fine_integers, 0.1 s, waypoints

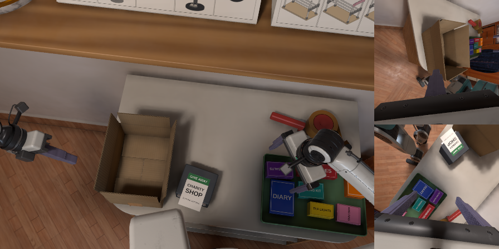R 337 -365 243, 8 8 -99, 98 20 10, 128. L 477 250 249, -17 -55 -82, -23 -78 58, 0. Base. Camera 124 -26 1239, 37 -8 -92, -19 -98 1
33653,-36517,24257,19759,24178,1806,12768,47687,25044,24906,25015,-3657,-1189,0,0,0,0

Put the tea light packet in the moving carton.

28506,-50963,22873,24883,19184,249,12768,47681,25028,24878,25027,-3730,-1196,0,-12,2,-1
